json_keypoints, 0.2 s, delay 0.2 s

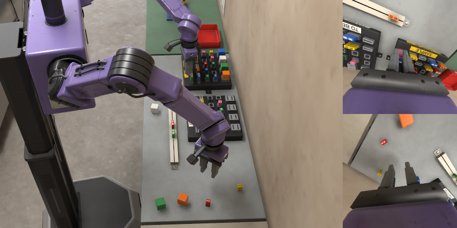R 457 -397 953, 0 0 -100, -69 72 0, 30. L 511 112 969, -1 1 -100, 2 100 1, 13. Base. Camera 176 -1152 1987, 15 70 -70, 98 -21 -1
{"right": {"points": [456.7, -397.5, 1073.0, 473.9, -415.0, 953.0, 439.4, -379.3, 953.1]}, "left": {"points": [511.9, 110.7, 1088.9, 511.2, 128.0, 969.0, 510.6, 95.3, 968.8]}, "base": [0.0, 0.0, 0.000]}

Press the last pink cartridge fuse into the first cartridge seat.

{"right": {"points": [440.7, -463.3, 1040.5, 462.4, -475.5, 920.5, 419.1, -451.3, 920.5]}, "left": {"points": [567.9, 12.1, 1075.1, 569.4, 22.2, 955.1, 566.3, 2.4, 955.1]}}
